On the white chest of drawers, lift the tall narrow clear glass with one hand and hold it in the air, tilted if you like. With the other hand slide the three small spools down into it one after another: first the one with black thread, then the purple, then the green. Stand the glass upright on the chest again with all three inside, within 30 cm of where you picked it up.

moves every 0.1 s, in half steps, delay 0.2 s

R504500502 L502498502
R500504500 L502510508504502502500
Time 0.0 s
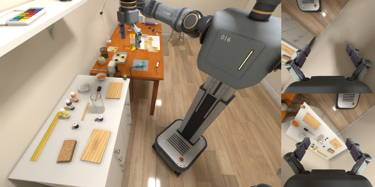C548 R485573399500600500564500423106e510552467 L587584254500600500564500423106e659503285

R494512496e504494504 L498526518510504502500
R484522492498498500500e504496502 L494552538518508504500
R476532488496498500500e498506498 L490574556526510508500
R464544484494498500500e504496502 L488592576534512510500
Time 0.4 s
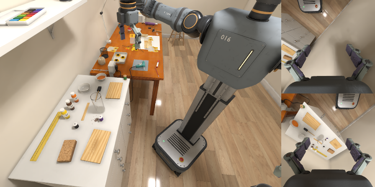C548 R485574398500600500564500423106e510552467 L586586256500600503563502422106e659504284

R454552480490498502500e500490500 L488600592540512514500
R444558480490498504500e502494502 L489600604544510516500
R438560480488496508500e496506498 L489596612546508518500
R434560480486496510500e496510496 L491586618548506520500
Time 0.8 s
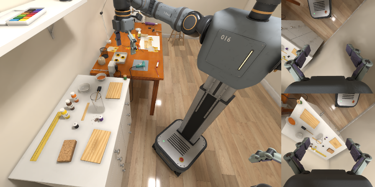C548 R479581395501600497565497424106e511551467 L584600267495598521557520420106e659511277

R430560482486498512500e500492498 L491578622548504520500
R426558486486500514500e500486498 L491566622548500522500
R424558492486500516500e494512496 L489554622546496522500
R424556494486500516500e490562492 L487542618546492524500e538614482
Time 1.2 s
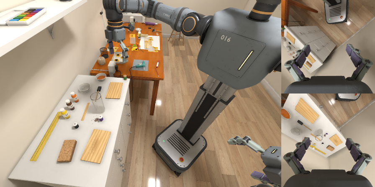C548 R469591392497599490566495425106e510552467 L582614285486588545551545427106e662525269

R426558494488500516500e484616484 L487530614544488524500e540618494
R426558492488502518500e484632468 L483520608544486524500e552626506
R428562490490504518500e488630462 L481512600542482524500e554634520
R430564488492504516500 L478504590540478524500e540602518
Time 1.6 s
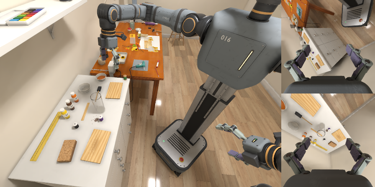C548 R457600391490598483567494426106e509558466 L580621303474572564547567443106e667542266

R434564486494504516500 L476496578538476522500e526562516
R438566484494504516500 L474490566536472522500e512528510
R442568482496506514500 L470488552534468522500e512524510
R450564480498506512500 L468486536532464520500e524540520
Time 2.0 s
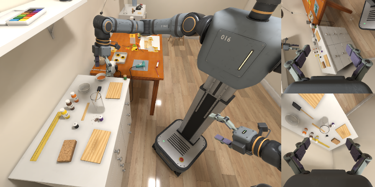C548 R445610389482596479566496425106e508577460 L576622317458553574542583464106e674559268

R460558478498504510500 L466486522530462518500e542574544
R472546478500502510500 L466484508528460518500e554596564
R482536480 L464486496528458516500e558608582
R488522486 L464488482526456516500e552604590
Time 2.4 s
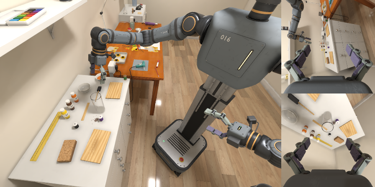C548 R437620386477595478564498423106e508590452 L570621323440535572537592487106e677565271

R494512492 L464494470524456514500e542600594
L464500456522456512500
L464506446522454510500
L464514434522452508500
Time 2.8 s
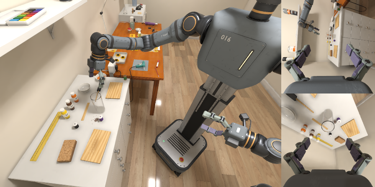C548 R435624384474594478564500423106e508596447 L564619320422519560530595508106e685581284

L464522424522452508500
L464532414522452506500
L462540406522454504500
L457552398524456502500
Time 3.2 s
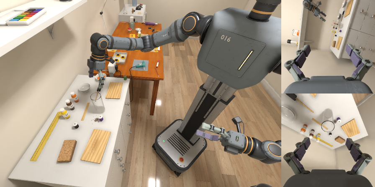C548 R435624383474594478564500423106e508597446 L558621310409509540521594525106e688595300

L449562394528458502500
L439570396532462500500
L424576406536468500500
L408574420540478498500
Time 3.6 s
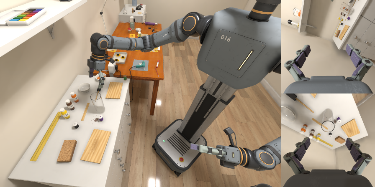C548 R435624384474594478564500423106e508597446 L551630294402504519511590541106e681611316

L394572437542488496500
L380560457542498494500
L368550475542506494500
L362534493540514492500
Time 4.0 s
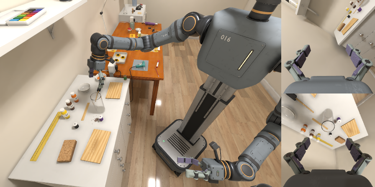C548 R435624384474594478564500423106e509597446 L537641281400501508505580560106e661625325

L358522509540520490500
L358506523538524488500
L360494535536530486500
L364482545532534484500
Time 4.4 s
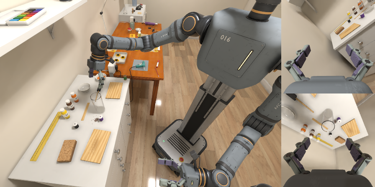C548 R435625384474594478564500423106e509597446 L515647280401501515512564576106e635631323

L370472555530536482500
L382464559526538480500
L396458563522538480500
L418458558518534480500
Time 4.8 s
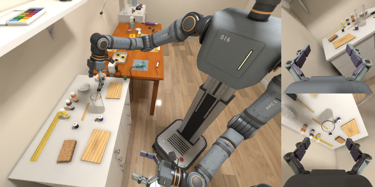C548 R435625384474594478564500423106e509596446 L493645287405503532529548583106e613628318

L440464548512528484500
L464474532508520488500
hold
L496490506
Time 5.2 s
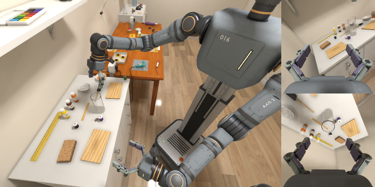C548 R435625384474594478564500423106e509596447 L479640296413508549548536580106e596620314

hold
hold
hold
hold
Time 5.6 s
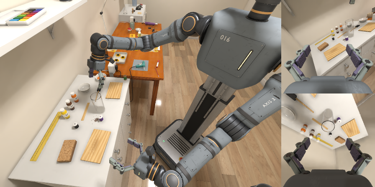C548 R435625384474594478564500423106e509596447 L478638297415509552551534579106e593618312

hold
hold
R506494500 L506496498
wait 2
L504496500
hold
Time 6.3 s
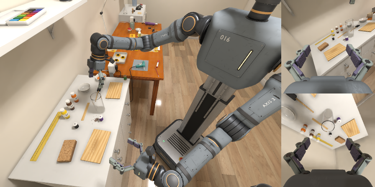C548 R435624384474594478564500423106e509596447 L478638297415509552551534579106e593618312

hold
R504502502 L504502500
R504514502e500520496 L504514500e498516498
R504534500e500540496 L504534500e498534498
R504552500e500556494 L504552500e498550498
R504562500e502564494 L502564500e496554496
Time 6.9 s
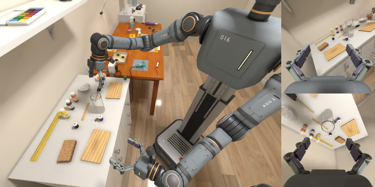C548 R435625384474594478564500423106e509596447 L478639297415509552551534579106e593618312

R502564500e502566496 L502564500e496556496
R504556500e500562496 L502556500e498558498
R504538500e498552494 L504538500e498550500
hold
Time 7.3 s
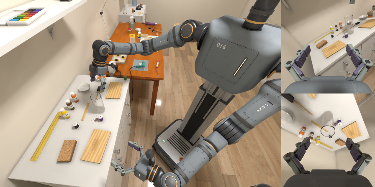C548 R435634384474594478564500423106e509605447 L478648297415509552551534579106e593626312

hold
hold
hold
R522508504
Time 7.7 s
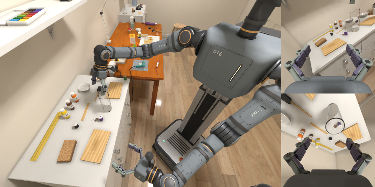C548 R435639384474594478564500423106e509611447 L478653297415509552551534579106e593633312

R540518506
R560536508
R564550508
R550562502500502500500
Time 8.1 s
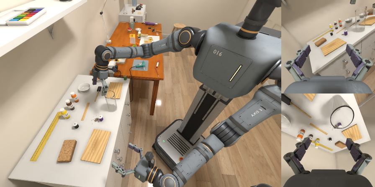C548 R437640384474594478564500423106e509610450 L478653297415509552551534579106e593633312

R528568494
R508566490
R496558488
R494546490
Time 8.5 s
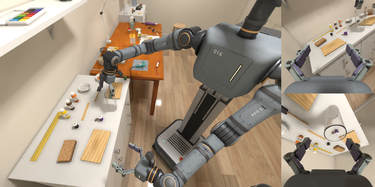C548 R445649384473594478563500423106e514608457 L478653297415509552551534579106e593633312

R494534492
hold
hold
hold
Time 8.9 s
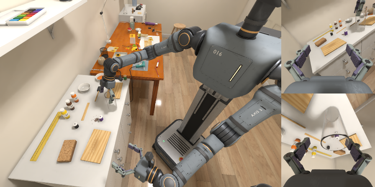C548 R444657383474594478563500423106e516616452 L478653297415509552551534579106e593633312

hold
hold
R508480504
R516460510
R528438514500506502500
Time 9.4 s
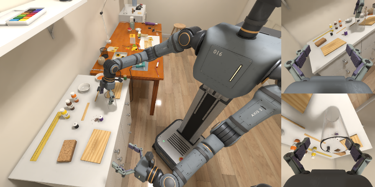C548 R443659382474594479563500423106e517618450 L478653297415509552551534579106e593633312

R542432514500514500500
R550448508498522500500
R548474500498526500500
R532510494498522500500
